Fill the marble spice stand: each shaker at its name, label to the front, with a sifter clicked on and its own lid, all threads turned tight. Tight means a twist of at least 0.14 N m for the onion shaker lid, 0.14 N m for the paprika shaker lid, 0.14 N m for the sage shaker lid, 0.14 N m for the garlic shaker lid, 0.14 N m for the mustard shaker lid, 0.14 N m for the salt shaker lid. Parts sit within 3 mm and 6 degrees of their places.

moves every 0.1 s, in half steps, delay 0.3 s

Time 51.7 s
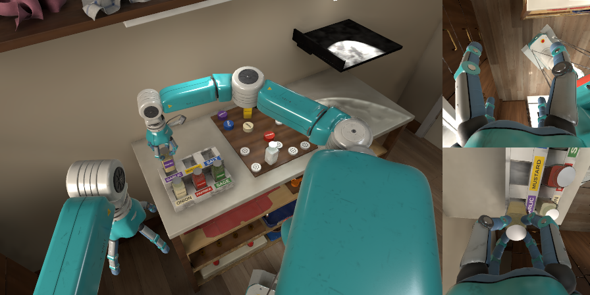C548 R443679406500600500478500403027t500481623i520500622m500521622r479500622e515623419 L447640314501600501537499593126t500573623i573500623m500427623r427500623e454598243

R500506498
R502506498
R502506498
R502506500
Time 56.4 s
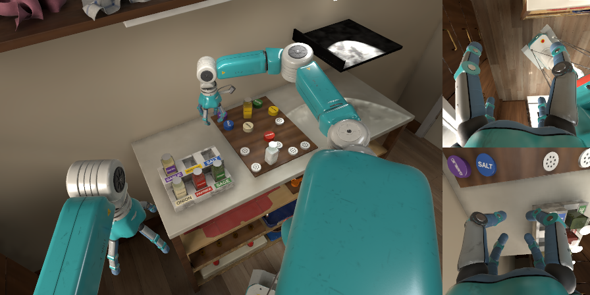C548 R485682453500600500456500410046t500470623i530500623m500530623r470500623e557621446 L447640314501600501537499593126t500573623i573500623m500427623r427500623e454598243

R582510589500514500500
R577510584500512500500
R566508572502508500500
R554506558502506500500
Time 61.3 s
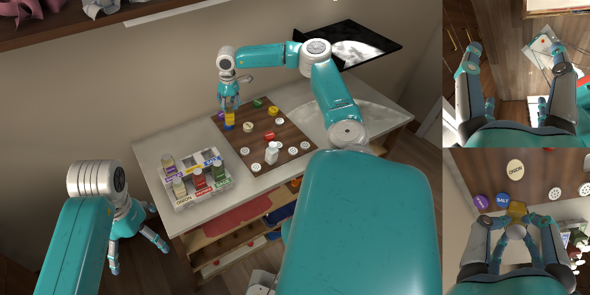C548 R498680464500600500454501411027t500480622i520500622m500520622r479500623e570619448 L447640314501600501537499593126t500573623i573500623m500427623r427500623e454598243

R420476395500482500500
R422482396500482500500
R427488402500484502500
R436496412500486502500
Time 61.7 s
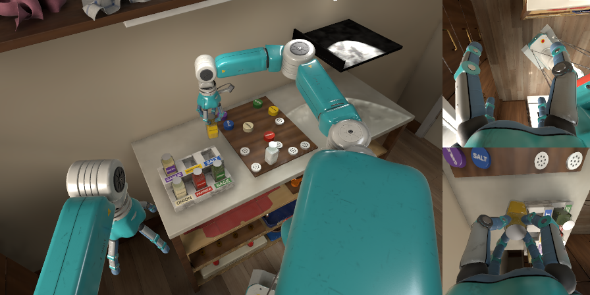C548 R480675441500600500467500406027t500480622i520500622m500520622r479500623e556618445 L447640314501600501537499593126t500573623i573500623m500427623r427500623e455598243

R448508428500490500500
R460518444500494500500
R476520468
R492516487
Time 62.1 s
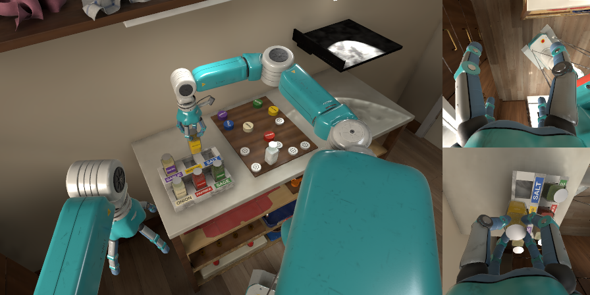C548 R465674420500600500478500402027t500480622i520500622m500520622r479500623e538618438 L447640314501600501537499593126t500573623i573500623m500427623r427500623e455598243

R499508496
R500502498
hold
R502498498
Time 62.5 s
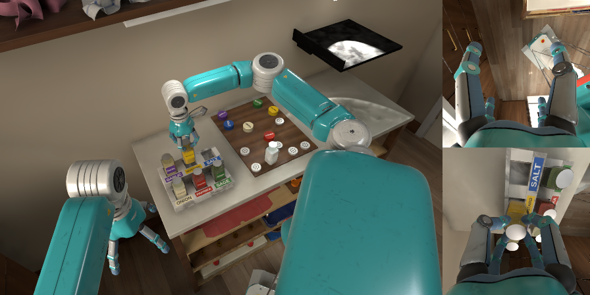C548 R461678414500600500480500402027t500480622i520500622m500520622r479500623e531621434 L447640314501600501537499593126t500573623i573500623m500427623r427500623e455598243

hold
hold
R502496500
hold
hold
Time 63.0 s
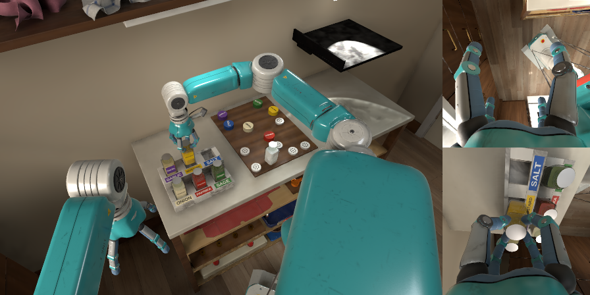C548 R460679414500600500480500402027t500480622i520500622m500520622r479500623e531621434 L447640314501600501537499593126t500573623i573500623m500427623r427500623e455598243

hold
R502496500500496500500
R502500502500490500500
R501504504500490500500
R502506502500494500500
R502506500
R502506498
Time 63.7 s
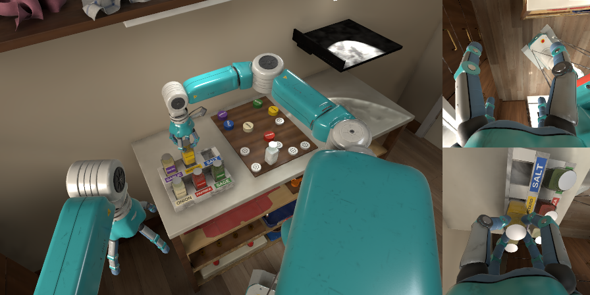C548 R460680415500600500485500401027t500480622i520500622m500520622r479500623e531622434 L447640314501600501537499593126t500573623i573500623m500427623r427500623e455598243

R502506498
R500506498
R500508500
R502508500
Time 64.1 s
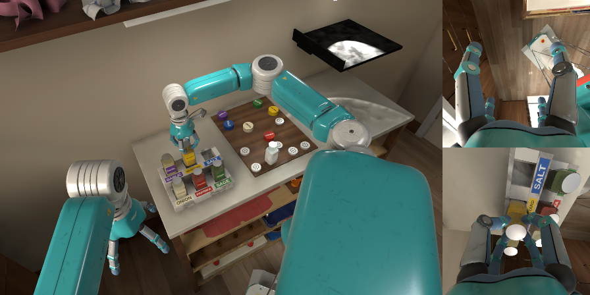C548 R461682415500600500485500401027t500480622i520500622m500520622r479500623e531623434 L447640314501600501537499593126t500573623i573500623m500427623r427500623e455598243

R502506500
R502506498
R502508498
R502508498
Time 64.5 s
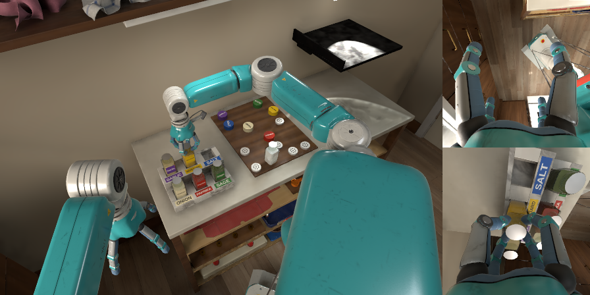C548 R460684415500600500485500401027t500480622i520500622m500520622r479500623e531624434 L447640314501600501537499593126t500573623i573500623m500427623r427500623e455598243

R502506500
R502506498
R502504498
hold
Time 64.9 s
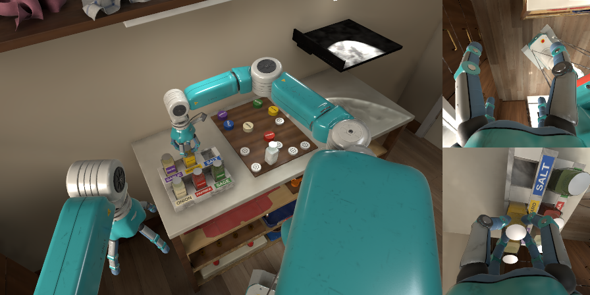C548 R460687415500600500485500401027t500480622i520500622m500520622r479500623e531625434 L447640314501600501537499593126t500573623i573500623m500427623r427500623e455598243

hold
R500496500
hold
hold
hold
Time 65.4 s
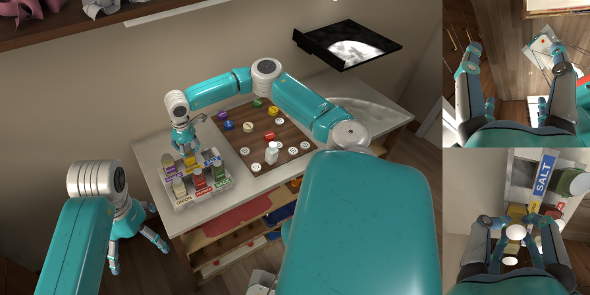C548 R460687415500600500485500401027t500480622i520500622m500520622r479500622e531626434 L447640314501600501537499593126t500573623i573500623m500427623r427500623e455598243

R502498498t500520489i472499483m500472484r528499483
Rt500509497i487500495m500487495r513500495
Rt500499500i501500500m500501500r499500500
R502498500t500498500i502500500m500502500r498500500
Rt500497500i503500500m500503500r497500500
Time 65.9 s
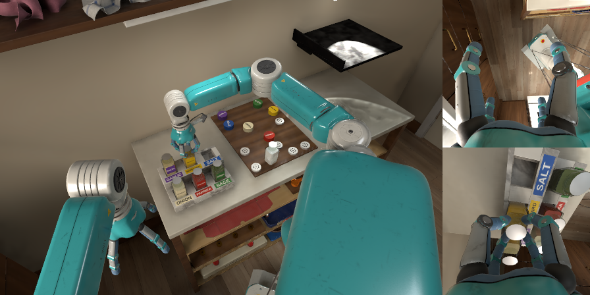C548 R460687415500600500485500401028t500479623i521500623m500521623r479500623e530626434 L447640314501600501537499593126t500573623i573500623m500427623r427500623e454598243

hold
hold
hold
Rt500499500i501500500m500501500r499500500
R502486498t500496500i505500500m500505500r495500500
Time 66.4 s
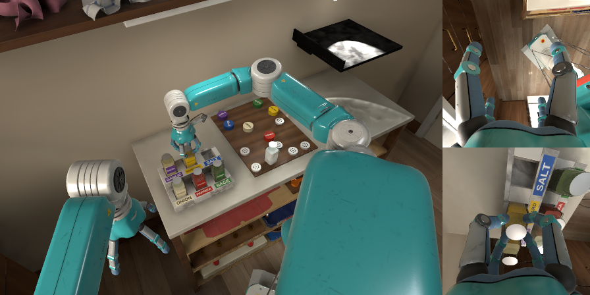C548 R460687415500600500485500401035t500476623i524500623m500524623r476500623e531626434 L447640314501600501537499593126t500573623i573500623m500427623r427500623e454598243

R502472498t500498500i503500500m500502500r498500500
R508452501500496500500t500495500i505500500m500505500r495500500
R518440503500490500500
R542444504500480500500
R568458508500472500500
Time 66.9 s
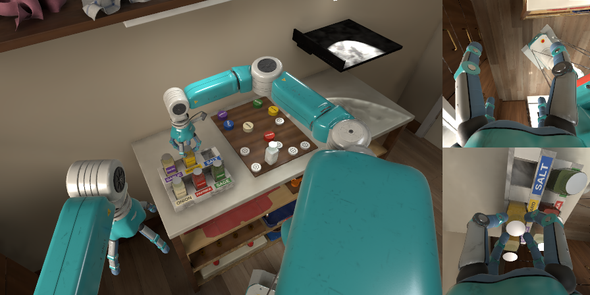C548 R461682415500600500486500401041t500473623i527500623m500527623r473500623e531623435 L447640314501600501537499593126t500573623i573500623m500427623r427500623e455598243

R591476513500464500500i501500500
R605492513500460500500
R615502515498458498500
R621504516498454498500
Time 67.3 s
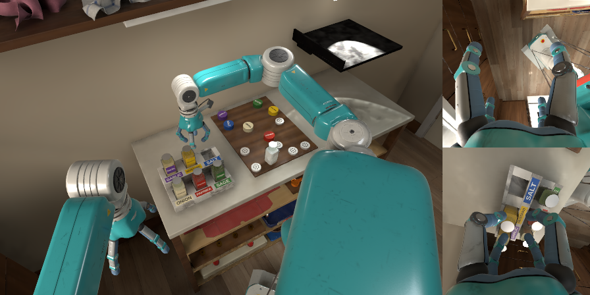C548 R471674416500600500502500400046t500470623i530500623m500530623r470500623e539619438 L447640314501600501537499593126t500573623i573500623m500427623r427500623e455598243

R625508516498452500500
R625510514500454500500
R623512514500454500500
R621516516500454498500
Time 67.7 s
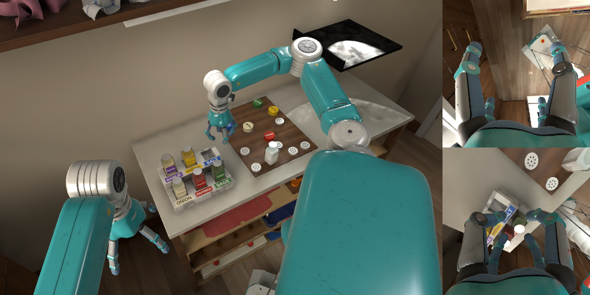C548 R496675420500600500535500406046t500470623i530500623m500530623r470500623e561617446 L447640314501600501537499593126t500573623i573500623m500427623r427500623e454598243

R613522515498456498500
R601524513498460498500
R581528510500470500500
R560532507500482500500
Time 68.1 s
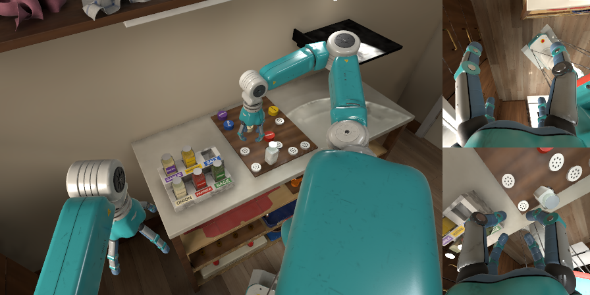C548 R522678424500600501564501423047t500470623i530500623m500530623r470500623e588613446 L447640314501600501537499593126t500573623i573500623m500427623r427500623e454598243

R536528505500490500500
R516520502
R506510501
R504504501
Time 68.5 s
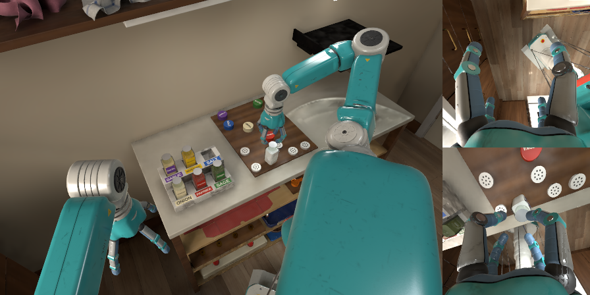C548 R538685426500600500578500437047t500470623i530500623m500530623r470500623e605609440 L447640314501600501537499593126t500573623i573500623m500427623r427500623e454598243

R502500500
hold
hold
hold
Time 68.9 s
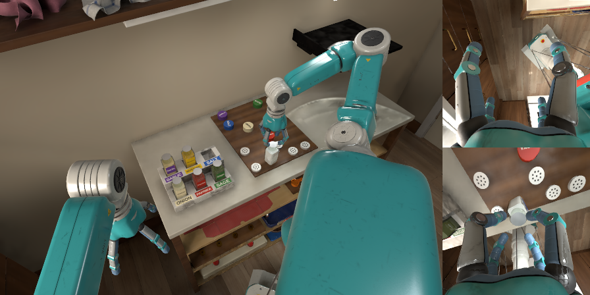C548 R539687426500600500578500438047t500470623i530500623m500530623r470500623e606609439 L447640314501600501537499593126t500573623i573500623m500427623r427500623e455598243

hold
R504512499
R506528499
R508536501
R506536501
R504526501
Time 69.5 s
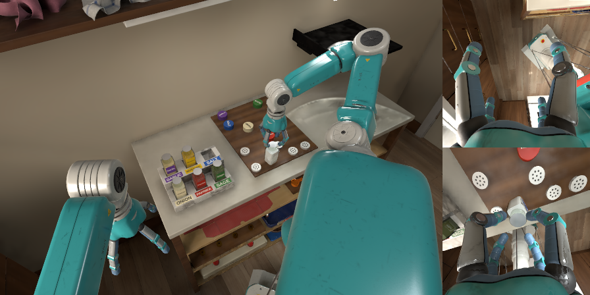C548 R539690426500600500578500438047t500470623i530500623m500530623r470500623e606609439 L447640314501600501537499593126t500573623i573500623m500427623r427500623e455598243

R502514500
R500506498
R500500498
hold
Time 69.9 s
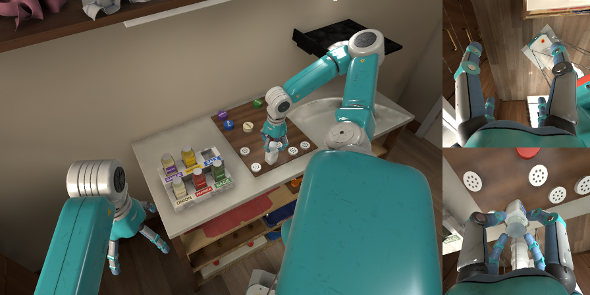C548 R540697427500600500578500438047t500470623i530500623m500530623r470500623e604610441 L447640314501600501537499593126t500573623i573500623m500427623r427500623e455598243

Rt500504500i496500500m500496500r504500500
Rt500505500i495500500r505500500
Rt500505500i495500500m500496500
Rt500505500i495500500m500496500r505500500
Rt500505500i495500500m500496500r505500500
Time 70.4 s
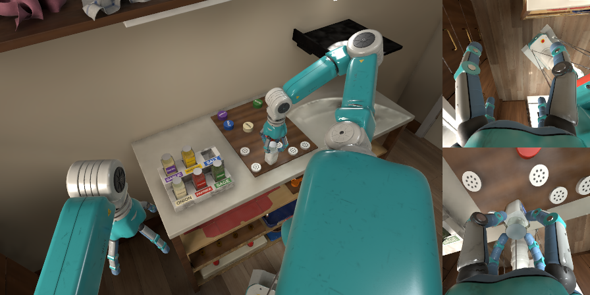C548 R540697426500600500578500438044t500472623i529500623m500529623r471500623e604611441 L447640314501600501537499593126t500573623i573500623m500427623r427500623e455598243

Rt500505500i495500500m500496500r505500500
Rt500505500i495500500m500496500r505500500
Rt500500499i497500500m500495500r500500499
Rt500506497i492500496m500492497r508500496
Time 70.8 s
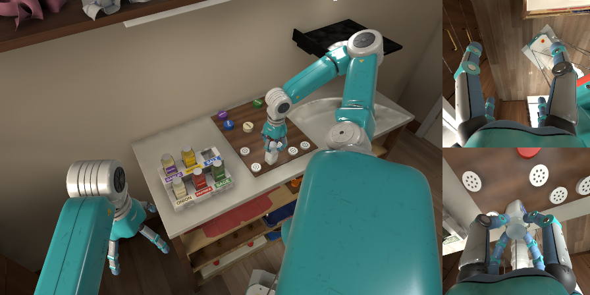C548 R540697426500600500578500438033t500477623i523500623m500524623r477500623e604611441 L447640314501600501537499593126t500573623i573500623m500427623r427500623e454598243

Rt500515493i479500489m500480490r522500489
Rt500524487i469500480m500470481r532500480
Rt500524486i468500479m500468479r533500479
Ri468500479
hold
